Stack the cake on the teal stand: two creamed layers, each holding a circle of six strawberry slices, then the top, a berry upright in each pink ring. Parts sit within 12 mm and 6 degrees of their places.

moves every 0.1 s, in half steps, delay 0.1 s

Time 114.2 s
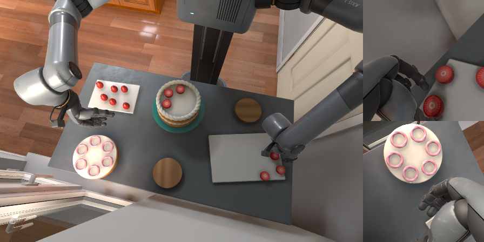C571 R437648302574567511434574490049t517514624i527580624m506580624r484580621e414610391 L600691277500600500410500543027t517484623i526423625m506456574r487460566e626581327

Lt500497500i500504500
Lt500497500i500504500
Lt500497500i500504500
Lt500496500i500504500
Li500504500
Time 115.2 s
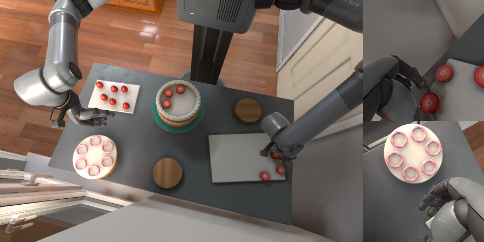C571 R437648302573567511434574490049t517514624i527580624m506580624r484580621e414610391 L597687278500600500409500542018t517478623i525432624m506456573r487460565e625579328

L410450535500488500500m500500497r500500497
L406454535500488500500m500500497
L406458535500490500500m500500497r500500497e444484475
L406458535500490500500
L406456537502488500500t500495500i499506499m500500497r500499498
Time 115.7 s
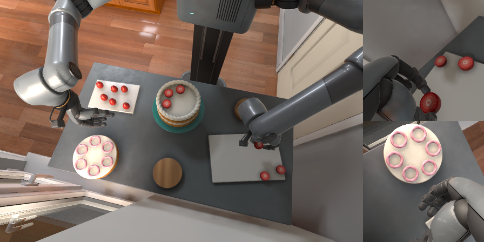C571 R437648302573567511434574490049t517514624i527580624m506580624r484580621e414610391 L572674288500600499405500532017t517477623i525432624m506456568r487460560e612574322

L406458537502488500500
L404460537500490500500
L404462535500490500500t501494499m500499499r500499499
L404466537500488500500
L404468537500488500500
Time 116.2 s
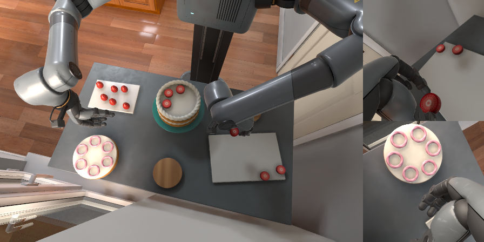C571 R437648302573567511434574490049t517514624i527580624m506580624r484580621e414610391 L546662298501600500402501522016t516477623i525433625m506456565r487458559e594574317

L402470538500490502500e417498497
L400472538502490502500
L400472538500488500500
L402474540500488500500e407492517
L402476540500490502500e405484527
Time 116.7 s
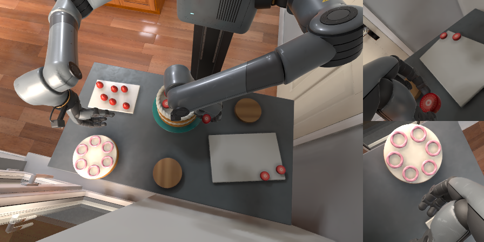C571 R437648302573567511434574490049t517514624i527580624m506580624r484580621e414610391 L519655308501600500401501511016t516476623i525433625m506455565r487458558e570573318

L404484537500490502500e408490533
L416512534500490502500e415512530
L433540525500490502500t501494499i499506499
L463554513
L490550503
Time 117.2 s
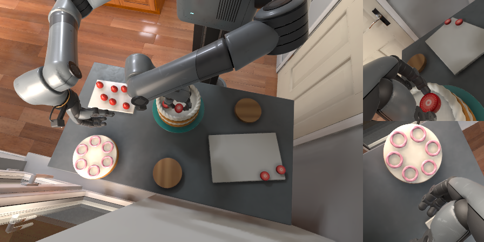C571 R437648302574567511434574490049t517514624i527580624m506580624r484580621e414611391 L498656317501600500400501502015t516476623i525433625m506455565r487458558e551576325

L502528500
hold
hold
L500500500
Lt501496499i500504499
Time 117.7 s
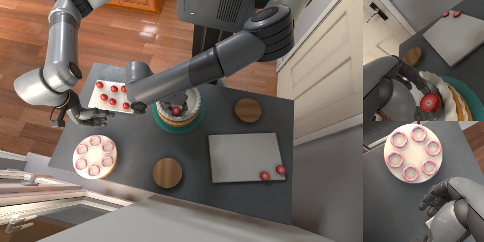C571 R437648302573567511434574490049t517514624i527580624m506580624r484580621e414610391 L496663318500600500400500501015t516476623i525433625m506455565r487458558e549580325

L502506500t500499500i500501500
L502510500t500501500i500499500
Lt500501500i500499500
Lt500502500i500498500
Lt500502500i500497500
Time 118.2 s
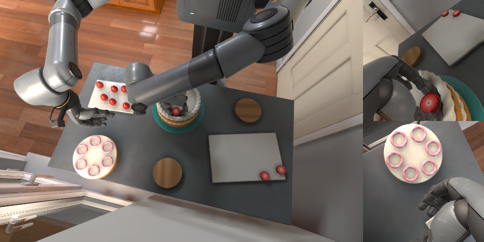C571 R437648302574567511434574490049t517514624i527580624m506580624r484580621e414610391 L496664317500600500400500501018t516477623i525432625m506455565r487458558e549581325

L502496500t501506500i501493500m500500502r500500501
L502486500t500511500i501486500m500501505r500501505
L502474500m500501507
L511458494500504500500t500506500i501493500m500501506r500501505
L528450486500512500500i500499500m500500504r500501504
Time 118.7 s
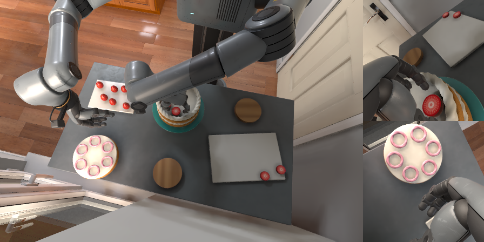C571 R437648302574567511434574490049t517514624i527580624m506580624r484580621e414610391 L497660317500600500400500502034t516488623i527418625m506456571r487459563e551577324

L557468472500518500500m500500503
L583492458500520500500r500500502
L594510453500522500500
L596516452500522498500r500500501
L594518453500522498500e578480491
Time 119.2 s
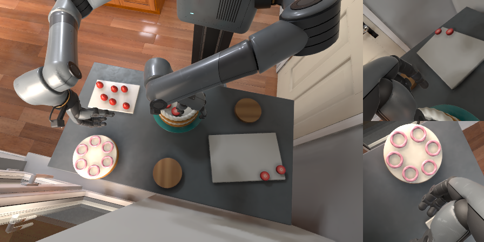C571 R437648302574567511434574490049t517514624i527580624m506580624r484580621e414611391 L516656307499600500402499520035t516489623i527418625m506456575r487460566e570569320

L592518453500522500500e576480498
L594518453500522500500
L594518453500522498500
L594522453500522498500
L594524453500522500500
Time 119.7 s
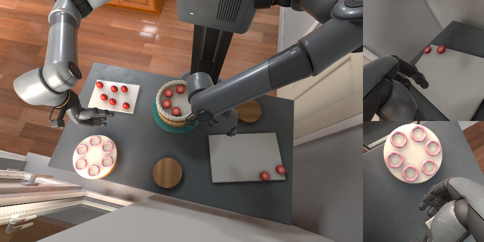C571 R437648302574567511434574490049t517514624i527580624m506580624r484580621e414611391 L542661294500600500408500540035t516489623i527418625m506456575r487460567e592566320

L593526455500522500500
L591528455500522498500
L591530455498522498500e563502518
L591532455498524500500e565506521
L589534456500524500500e576524524
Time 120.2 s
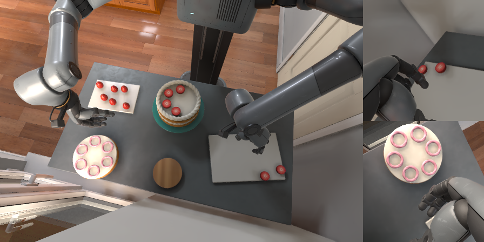C571 R437647302574567511434574490049t517514624i527580624m506580624r484580621e414610391 L567669281500600500419500559035t517489623i527418625m506456575r487460567e612567325

L593536455500522500500e574532526
L592534453500522500500e571534529
L591534455498522500500e561528530
L591536455498522500500e548524528
L583536458498520500500e544532524
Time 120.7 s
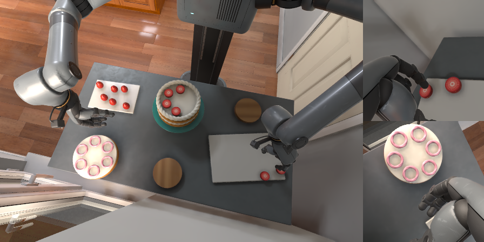C571 R437648302574567511434574490049t517514624i527580624m506580624r484580621e414610391 L589678270500600501432500574035t517489623i527418625m506456575r487460567e627574331

L566538467500516500500
L543538478500512500500
L521524489
L506508497498502500500
hold
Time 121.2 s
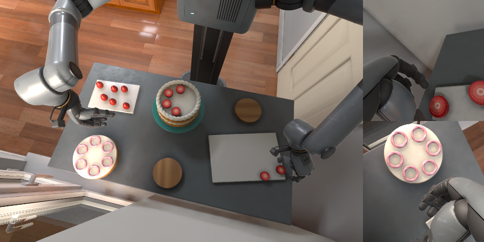C571 R437648302573567511434574490049t517514624i527580624m506580624r484580621e414610391 L605687262500600501443500582035t517489623i527418625m506456575r487460567e633580334

hold
hold
hold
L498512498t500495500i499505500
L495524497
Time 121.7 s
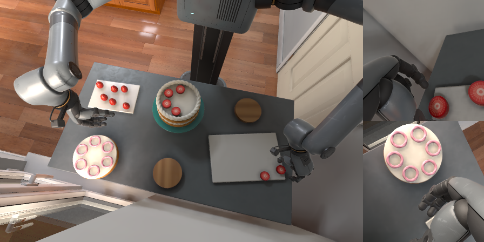C571 R437648302573567511434574490049t517514624i527580624m506580624r484580621e414610391 L605687262500600500443500582035t517489623i527418625m506456575r487460567e633580333

L497526496
L498522498t500497500i499505500
Lt500497500i499505500
L500504502t500497500i499506500
Lt500496500i499506500
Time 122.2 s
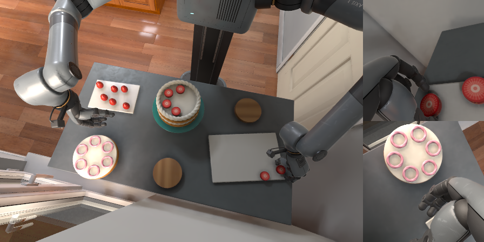C571 R437648302573567511434574490049t517514624i527580624m506580624r484580621e414610391 L604693261500600500443500582025t517483623i526426625m506456575r487460567e631582331

Lt500496500i499506500
Lt500496500i499506500
Lt500496500i499507499
Lt501499500i500504499
Lt501495499i500507498m500500498r500500498
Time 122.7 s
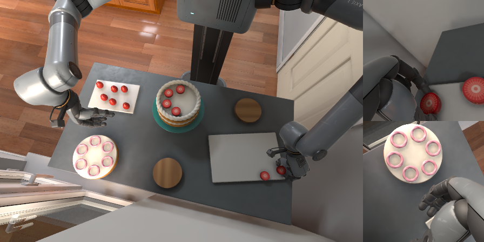C571 R437648302574567511434574490049t517514624i527580624m506580624r484580621e414610391 L604693261500600500443500582019t516479624i525432625m506456575r487460567e631582331

L498498502t501494499m500500497r500500497
L493480505t501492499i500507499
L484458512m500500497r500500497
L462448529m500500497r500500497
L440448547500502500500t501494499m500500497
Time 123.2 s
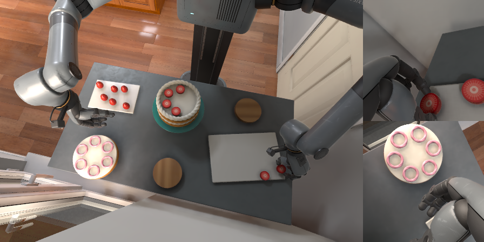C571 R437648302573567511434574490049t517514624i527580624m506580624r484580621e414610391 L601687264500600500443500582017t517478623i525433625m506456571r487460563e633579334

L427454554m500500497r500500497
L421458557500502500500e488476498
L421460557m500500497r500499498
L421460557502502500500
L423460557502502500500
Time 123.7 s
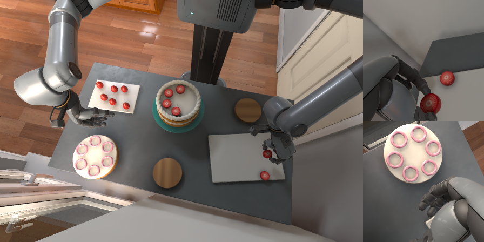C571 R437648302574567511434574490049t517514624i527580624m506580624r484580621e414610391 L581675279500600499445501583016t517477623i525434625m506456567r487459559e630573333

L423460557i500506498m500499499r500499499
L421462559500502500500
L421464559502504500500e455478478
L421466559e444478475
L419468559500502500500e436482472
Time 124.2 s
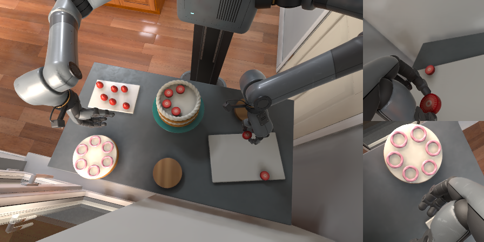C571 R437648302573567511434574490049t517514624i527580624m506580624r484580621e414611391 L560664295500600500447500585016t517477623i525434625m506455565r487458558e619568328

L419472559500502500500
L417472560
L418474562502502502500
L418476562
L420476561500502500500
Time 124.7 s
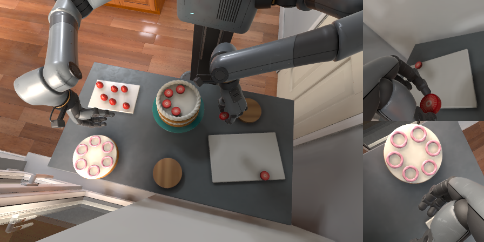C571 R437648302573567511434574490049t517514624i527580624m506580624r484580621e414610391 L538656312500600500448500586016t517477623i525434625m506455565r487458558e598565321

L420476561500504500500e410488494
L418478562
L420488561
L432516552500502500500
L449544539
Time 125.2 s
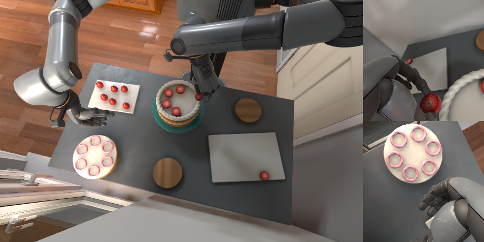C571 R437648302573567511434574490049t517514624i527580624m506580624r484580621e414610391 L516652329501600500450501586016t517477623i525434625m506455565r487458558e573566321

L472552520502502502500
L493548507
L502528500
L502508500
hold
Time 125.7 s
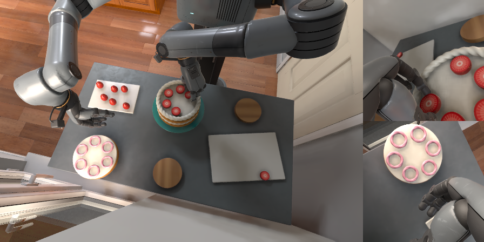C571 R437648302573567511434574490049t517514624i527580624m506580624r484580621e414610391 L511663333500600500451500587016t517477623i525434625m506455565r487458558e566572320

hold
L500506498t500496499i500503499
L502510498t500499500i500501500
Lt500501500i500499500
Lt500502500i500499500
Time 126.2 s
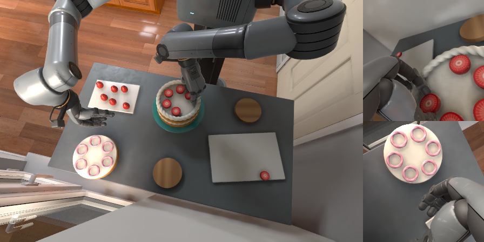C571 R437648302574567511434574490049t517514624i527580624m506580624r484580621e414610391 L511664332500600501451500587016t516477623i525434625m506455565r487458558e565572320

Lt500502500i500498500
L500496500t500502500i500498500
L500486498t501505500i501493500m500500502r500500501
L502474498t501510500i501488500m500501505r500501504
L511458490500502500500i501489500m500500506r500502506
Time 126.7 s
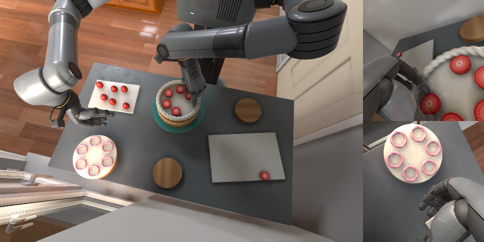C571 R437648302574567511434574490049t517514624i527580624m506580624r484580621e414610391 L511662332500600500451500587024t516482623i526428625m506455566r487458559e567571320

L523450479498506500500t500505500m500500506r500501506
L544470456500510500500i500497500m500500505r500501504
L566494434500510500500r500500503
L577512425500510500500
L577520425500512500500
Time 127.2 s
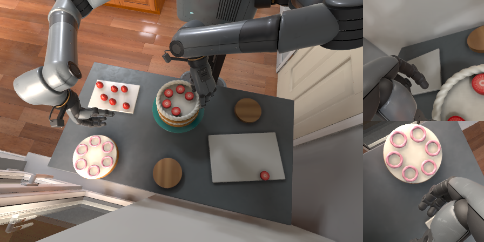C571 R437648302574567511434574490049t517514624i527580624m506580624r484580621e414610391 L522655321500600500457500590035t517489623i527419625m506456574r487460566e588565320

L575522427500512500500
L573520427500512498500e587500518
L573520427498510498500e582502523
L575524427498510500500e580508525
L575528427500510500500
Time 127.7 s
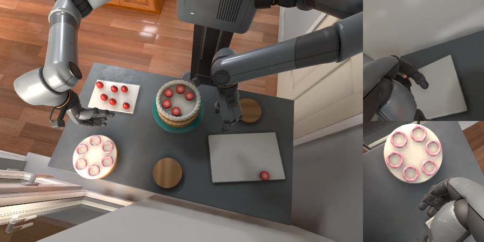C571 R437648302574567511434574490049t517514624i527580624m506580624r484580621e414610391 L542661301500600500467500594035t517489623i527419625m506456574r487460567e612567325

L575530427500512500500
L573532427500512500500
L571534430498510500500
L571536428498510500500
L571538430500512500500
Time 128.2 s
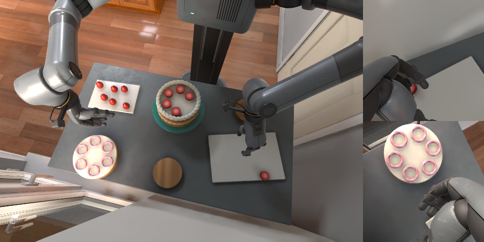C571 R437648302574567511434574490049t517514624i527580624m506580624r484580621e414610391 L562670281500600500477500597035t517489623i527419625m506456574r487460567e627572331

L571538430500512500500
L571538430498510500500e513516504
L569538430498510500500e506516499
L564540435500510500500e501520494
L550542451500508500500e494520489
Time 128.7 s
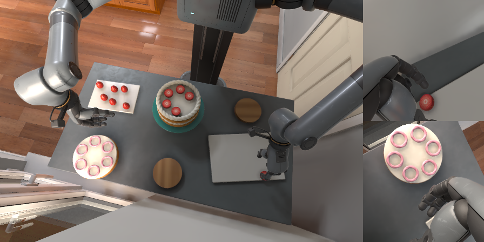C571 R437648302573567511434574490049t517514624i527580624m506580624r484580621e414610391 L581680261500600500488500599035t517489623i527419625m506456574r487460567e630578332

L534538467498506500500
L516524484498504500500
hold
hold
hold
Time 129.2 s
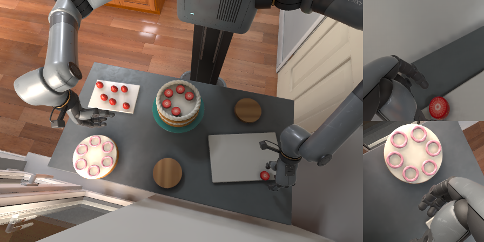C571 R437648302573567511434574490049t517514624i527580624m506580624r484580621e414610391 L587687255500600500492500600035t517489623i527419625m506456574r487460567e629580330

hold
L500500500
L498506500t500495500i499505500
L496518503
L496526503t500495500
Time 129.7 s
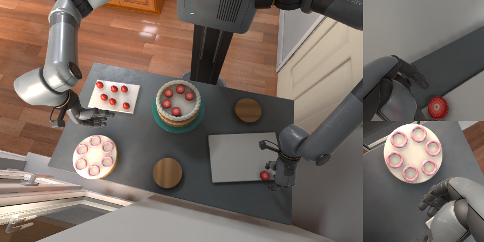C571 R437648302573567511434574490049t517514624i527580624m506580624r484580621e414611391 L587689255500600500492500600030t517486623i526422625m506456574r487460567e628581329

L498526500t500496500i500505500
L500518500t500497500i500505500
Lt500497500i500505500
Lt500496500i500505500
L500500500i500505500
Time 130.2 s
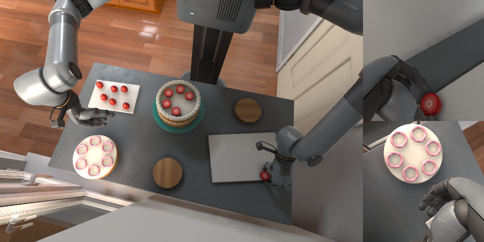C571 R437648302573567511434574490049t517514624i527580624m506580624r484580621e414610391 L586693255500600500492500600023t517482623i526428625m506456574r487460567e627583328

Lt500496500i500505500
Lt500501500i500501500
Lt501496500i500504499r500500499
L498490502t501493499i500506498m500500497r500500497
L493468507500502500500
L474452520500506500500t501492499i500506499m500500497r500500497
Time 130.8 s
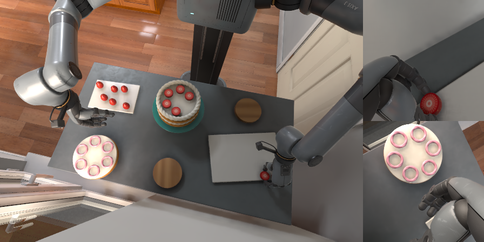C571 R437648302574567511434574490049t517514624i527580624m506580624r484580621e414611391 L586692255500600500492500600019t517480624i525432625m506456574r487460566e627583328

L453446539500512500500m500500497r500500497
L436448551500514500500t501494499m500500497r500500497
L429452556500516500500m500500497r500500497
L429456556500516500500
L429456558502516500500m500500497r500499498e495474507
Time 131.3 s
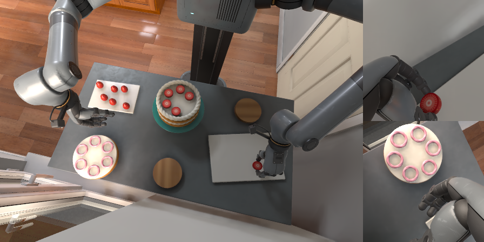C571 R437648302574567511434574490049t517514624i527580624m506580624r484580621e414611391 L571677267500600499504501600017t517478623i525433625m506456568r487460561e631575333

L427456558502516502500t500494499i499507498m500500497r500499498e488474502
L426456561502516502500
L428458560500516500500
L427462558500516500500
L425462559500516500500
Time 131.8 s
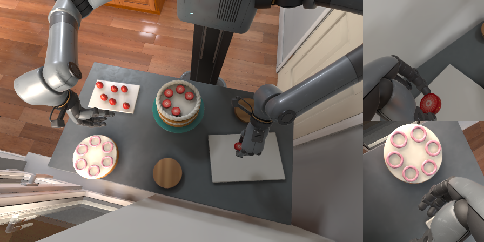C571 R437648302574567511434574490049t517514624i527580624m506580624r484580621e414610391 L554667282500600500518500598016t516477623i525434624m506456565r487459558e628570333

L426466561502516500500
L424468561502516500500e459476483
L424470561500516500500e453474482
L424472563500516500500e449478481
L422472563500516502500t502494499r500499500e445480481
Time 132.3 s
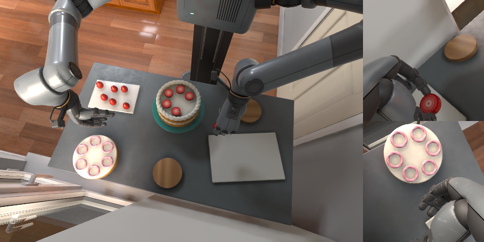C571 R437648302573567511434574490049t517514624i527580624m506580624r484580621e414610391 L531656300500600500534500594016t516477623i525434624m506456565r487459558e615563328

L424476561500516502500
L424480563502516500500
L429500558502516500500
L442530546500514502500
L464548531500510502500
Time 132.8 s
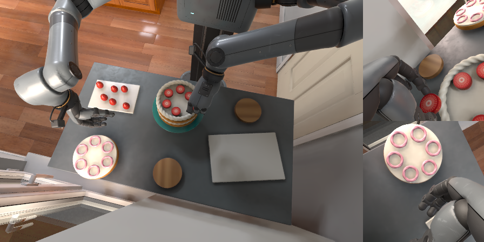C571 R437648302573567511434574490049t517514624i527580624m506580624r484580621e414610391 L511654317500600500548500588015t516477623i525434624m506456565r487458558e597562322

L486550512500506500500
L498536502
L502516500
hold
hold
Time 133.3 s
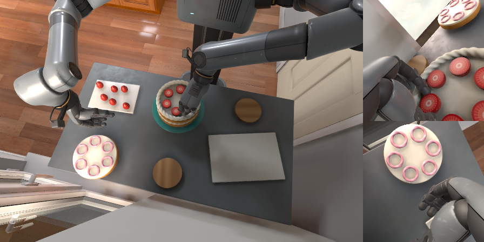C571 R437648302573567511434574490049t517514624i527580624m506580624r484580621e414610391 L508663320500600500551500586015t516477623i525434624m506456565r487458558e592566320

hold
L501504496t501497500i500503500
L501510494t500501500i500501500
L501508496i500499500
Lt500502500i500498500
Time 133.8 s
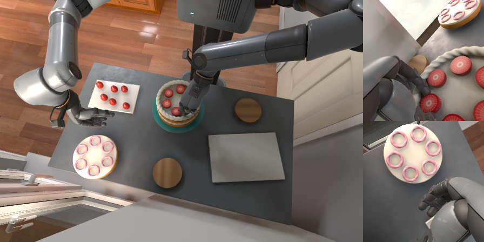C571 R437648302574567511434574490049t517514624i527580624m506580624r484580621e414610391 L508664319500600500551500586017t516478623i525434625m506456565r487458558e592567319

Lt500502500i500497500
L500494502t500503500i500497500
L500484500t500508500i501489500m500500504r500501503e503486508
L500474500t500510500i501487500m500500506r500501505e506478511
L500460500t500508500m500501507r500501505e516478512
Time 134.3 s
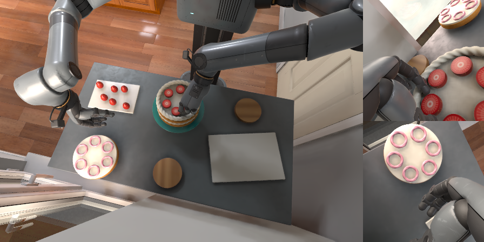C571 R437648302574567511434574490049t517514624i527580624m506580624r484580621e414611391 L508663319500600500551500586023t516482623i526429625m506456566r487458559e593565320

L500448500m500500505r500501505e522476515
L500448500m500500504r500501504
L500456500
L500472500
Lt501500500
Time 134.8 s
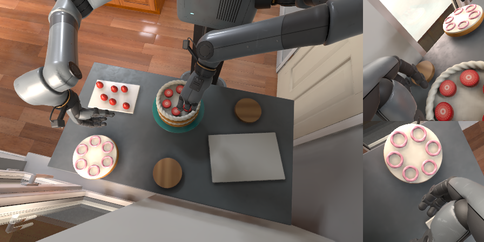C571 R437648302574567511434574490049t517514624i527580624m506580624r484580621e414611391 L508650319500600500551500586036t516490623i527418625m506456574r487460566e598559324

hold
hold
B501500497
B504500488
B508500474
